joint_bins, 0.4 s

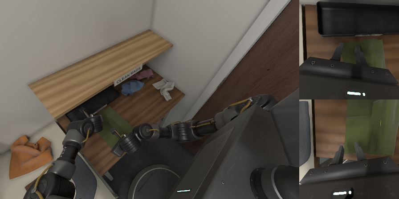R joints 19 -3 -49 98 -39 -92 73, 440 57 56, 41 11 -91, 26 -97 0, 34. L joints 58 14 -80 72 -40 -45 102, 657 58 56, 55 -15 -82, -26 -97 0, 37. Torso joints 816. Camera 224 172 868, 30 -49 -82, -73 -67 13

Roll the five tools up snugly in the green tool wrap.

129 129 127 127 128 129 129 78 128 128 127 127 129 129 127 85 128
